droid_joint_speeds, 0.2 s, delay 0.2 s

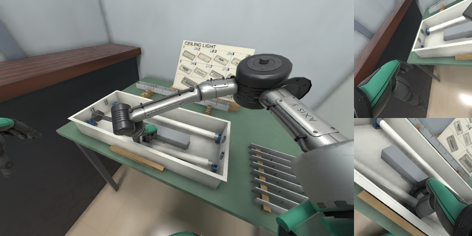R joints 110 19 -110 104 69 -86 122, 487 -14 27, -9 7 -99, 82 -55 -12, 29, tips 15 25 124, 23 70 126, 6 68 125, -10 40 66, -21 39 60. L joints 29 45 3 132 45 -104 27, 459 285 141, 0 0 -100, -100 0 0, 96, tips 15 12 123, 21 -106 124, 4 -106 125, -13 -107 122, -28 -104 102. Torso joints 200. Base. Head -19 31. Camera 162 -29 436, 71 -28 -65, -32 -95 6

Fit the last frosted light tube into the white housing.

[0.00, 0.00, 0.00, 0.00, 0.00, 0.00, 0.01, 0.73, -0.004, -0.054, 0.012, 0.003, 0.023, 0.009, 0.000, 0.027, 0.008, 0.000, 0.000, 0.012, 0.002, 0.000, 0.009, 0.00, 0.00, 0.01, 0.00, 0.00, 0.00, 0.00, 0.00, 0.000, 0.000, 0.000, 0.000, 0.000, 0.000, 0.000, 0.000, 0.000, 0.000, 0.000, 0.000, 0.000, 0.000, 0.000, 0.000, 0.000, 0.000, 0.00, 0.00, 0.00]
